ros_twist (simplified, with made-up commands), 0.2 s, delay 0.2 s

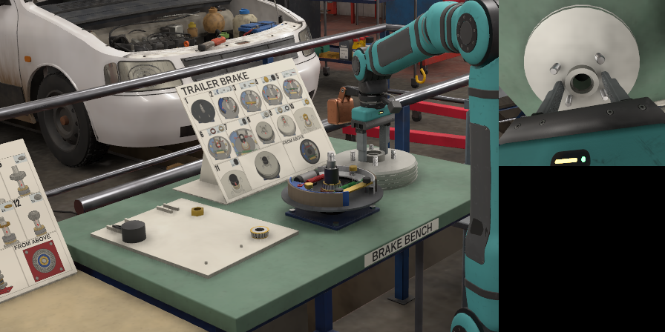R 477 -382 863, 0 0 -100, 28 96 0, 71. Camera -313 1446 1466, 51 -81 -30, -85 -52 -5

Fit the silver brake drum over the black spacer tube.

twist: {linear: {x: 0.000, y: 0.000, z: 0.000}, angular: {x: 0.00, y: 0.00, z: 0.00}}
gripper: {position: 0.071}
